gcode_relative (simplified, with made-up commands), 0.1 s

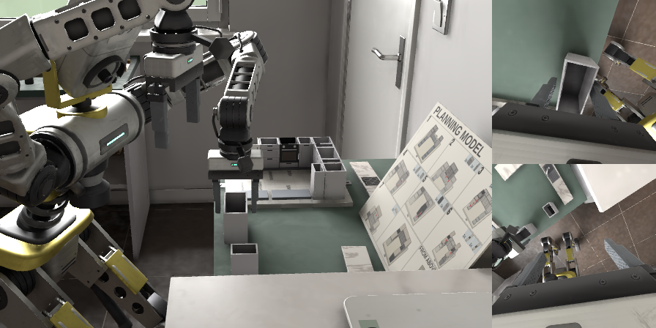R 368 -238 329, 0 0 -100, 0 -100 0, 110. L 372 23 62, 0 0 -100, -95 -31 0, 64. Base. Camera 738 -1050 648, -28 87 -40, 95 30 0

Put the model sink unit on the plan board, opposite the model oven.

T2 G91 G1 X0.1 Y-0.1 Z-0.3
